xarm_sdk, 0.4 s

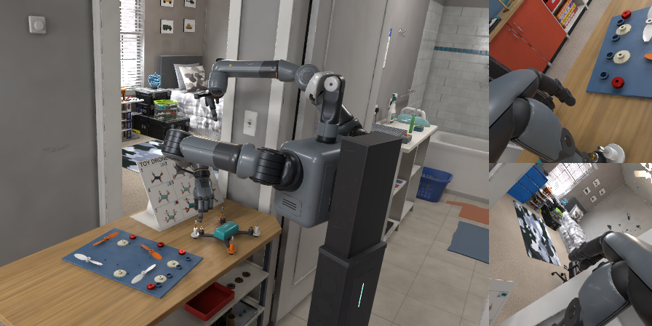R 686 -27 470, 24 -36 -90, 86 -36 37, 96, tips 17 -13 122, 29 106 123, 6 107 125, -18 107 121. L 465 174 124, 3 0 -100, 95 -32 3, 57, tips 17 5 124, 28 -92 126, 6 -44 75, -13 -40 66. Base. Camera -689 1024 828, 70 -64 -32, -65 -75 8
right.set_servo_cartesian([685.8, -26.6, 469.7, 157.9, 12.7, 62.4])
right.set_gripper_position(850)
right.move_thumb(16.9, -12.7, 121.9)
right.move_index(29.1, 106.0, 123.5)
right.move_middle(5.6, 107.0, 124.6)
right.move_ring(-18.0, 106.8, 121.1)
left.set_servo_cartesian([464.7, 174.1, 123.7, 178.5, -0.5, 71.2])
left.set_gripper_position(500)
left.move_thumb(16.5, 5.1, 123.8)
left.move_index(27.7, -91.8, 125.8)
left.move_middle(5.6, -43.9, 75.3)
left.move_ring(-13.1, -40.2, 66.5)
base.move(0.0, 0.0, 0.0)

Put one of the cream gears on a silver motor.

right.set_servo_cartesian([685.2, -26.5, 469.9, 157.8, 12.7, 62.4])
right.move_thumb(16.8, -12.7, 121.9)
right.move_index(29.1, 105.9, 123.5)
left.set_servo_cartesian([415.6, 256.0, 115.4, 179.4, -1.4, 34.9])
left.set_gripper_position(336)
left.move_thumb(16.8, -8.0, 117.1)
left.move_index(26.3, -76.1, 108.9)
left.move_middle(5.6, -43.3, 75.4)
left.move_ring(-13.2, -40.2, 66.6)
